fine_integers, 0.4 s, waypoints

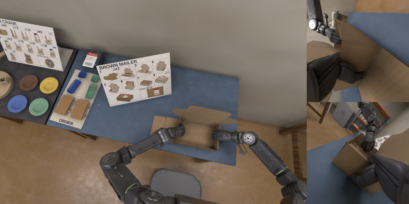R 440 -116 23, 2 18 -98, 1 98 18, 4, tips 13 33 102, 17 49 104, 4 50 104, -10 51 101, -23 56 91. L 457 117 16, 55 6 -83, -6 100 3, 0, tips 11 -30 105, 17 -41 104, 3 -43 104, -10 -43 103, -24 -42 92. Base. Camera 191 230 1098, 35 7 -93, 21 -98 1
44044,-11556,2271,257,31098,2812,352,1327,3310,10213,1711,4873,10365,386,4971,10354,-1049,5108,10121,-2306,5551,9119,45716,11673,1626,-688,25511,677,0,1057,-3033,10485,1684,-4084,10416,321,-4310,10368,-1049,-4270,10331,-2431,-4201,9190,0,0,0

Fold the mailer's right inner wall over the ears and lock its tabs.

43976,-11295,1159,382,31333,2107,0,1571,5471,9157,1698,4037,10018,385,4631,10209,-1031,4942,10041,-2241,5354,9091,45800,11782,975,-702,25528,709,54,1357,-4433,9985,1737,-3612,10225,326,-4251,10337,-1079,-4157,10270,-2379,-4140,9169,8,-1,2
